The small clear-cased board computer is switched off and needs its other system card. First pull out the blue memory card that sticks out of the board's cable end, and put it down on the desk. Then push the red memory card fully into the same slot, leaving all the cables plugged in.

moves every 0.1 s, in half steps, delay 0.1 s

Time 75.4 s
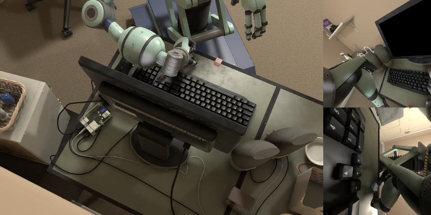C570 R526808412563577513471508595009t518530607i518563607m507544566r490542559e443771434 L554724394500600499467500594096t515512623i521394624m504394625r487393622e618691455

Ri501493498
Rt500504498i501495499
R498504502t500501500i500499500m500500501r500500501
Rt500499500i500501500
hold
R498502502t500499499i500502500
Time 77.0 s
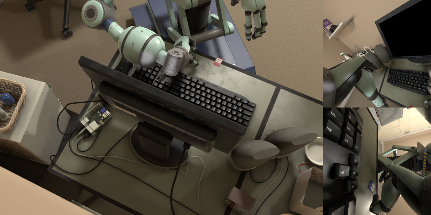C570 R526805411562577513470508595024t517521606i516577608m506543573r490540565e444771433 L554725394500600499467500594096t515512623i521394624m504394625r487393622e618691455

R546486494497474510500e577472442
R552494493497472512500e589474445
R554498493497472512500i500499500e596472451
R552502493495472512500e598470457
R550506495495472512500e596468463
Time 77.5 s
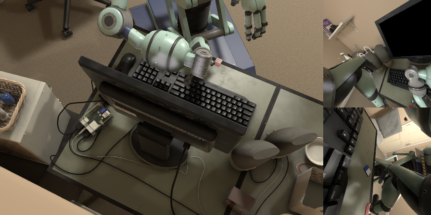C570 R538803410550583525448506585021t517521606i517573607m506543574r490540566e461763420 L554725394500600499467500594096t515512623i521394624m504394625r487393622e618691455

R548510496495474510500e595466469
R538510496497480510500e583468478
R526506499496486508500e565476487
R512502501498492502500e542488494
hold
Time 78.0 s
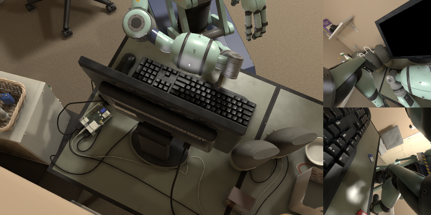C570 R550806408535588531430502571021t517522606i517572608m506543574r490540566e480754413 L554725394500600499467500594096t515512623i521394624m504394625r487393622e618691455

hold
hold
R515498489500508500500e532486494
R531496474500516500500e548478492
R540494466498520500500e558482495
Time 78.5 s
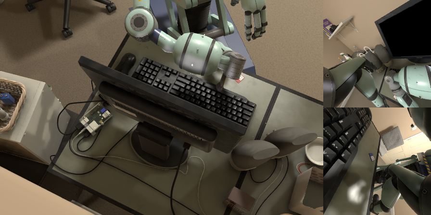C570 R552806406536588530432502574021t517522606i517572608m506543574r490540566e483752411 L554725394500600499467500594096t515512623i521394624m504394625r487393622e618691455

R544496464498524500500
R542498464500524500500
R537502470500520500500
R531504476498516500500
R523504483498512500500
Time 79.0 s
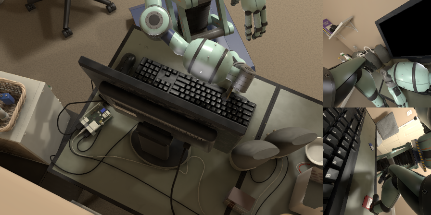C570 R563806396541588524447502585021t517522606i517572608m506543574r490540566e493750412 L554725394500600499467500594096t515512623i521394624m504394625r487393622e618691455

R512502493498508498500
hold
R496498504
hold
hold
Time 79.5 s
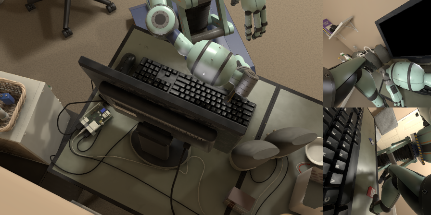C570 R566807393543588520453503588021t517522606i517572608m506543574r490540566e497750412 L554725394500600499467500594096t515512623i521394624m504394625r487393622e618691455

R504500498502500502500
R508502492
R506504494
R502504500
R498504504
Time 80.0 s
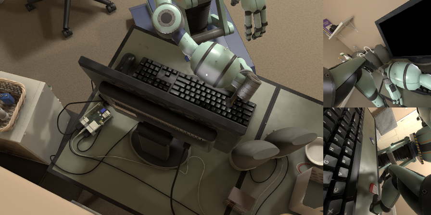C570 R568808391542588521453501588021t517522606i517572608m506543574r490540566e502749413 L554725394500600499467500594096t515512623i521394624m504394625r487393622e618691455

R496504506
R496502506500500500500
hold
hold
R494502506500500500500t500501500i500499501
